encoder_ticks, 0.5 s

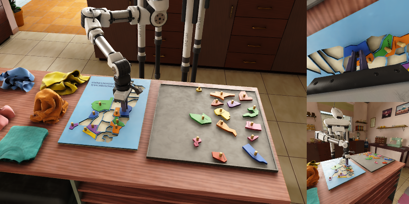R joints 45 98 -103 106 -86 75 -39, 726 58 813, 0 0 -100, 99 16 0, 9. Torso joints 603. Base. Camera 1524 566 1631, -70 -32 -64, -41 91 1
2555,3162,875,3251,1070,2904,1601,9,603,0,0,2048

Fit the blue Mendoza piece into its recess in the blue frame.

2554,3158,871,3251,1066,2900,1601,28,603,0,0,2048
